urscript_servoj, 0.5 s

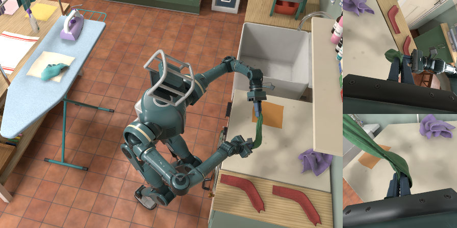R joints 89 14 -88 94 -107 34 27, 490 175 953, 30 80 -52, 90 -41 -12, 4. L joints 67 80 -35 117 109 -67 32, 446 272 1081, 56 -57 -59, -29 -81 51, 7. Torso joints 282. Base. Camera 739 -856 2458, -37 49 -79, 79 61 0
servoj([1.5569, 0.2411, -1.5442, 1.6365, -1.8608, 0.5923, 0.4655]) # right
rq_move(246) # right
servoj([1.1688, 1.4026, -0.6045, 2.0357, 1.9027, -1.1772, 0.5566]) # left
rq_move(239) # left
set_torso([0.282])
set_base([0.000, 0.000, 0.0000])

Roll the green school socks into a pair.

servoj([1.5137, 0.2406, -1.4980, 1.6402, -1.8922, 0.6243, 0.8343]) # right
rq_move(245) # right
servoj([1.1337, 1.4440, -0.6098, 2.0736, 1.9203, -1.1234, 0.5613]) # left
rq_move(240) # left
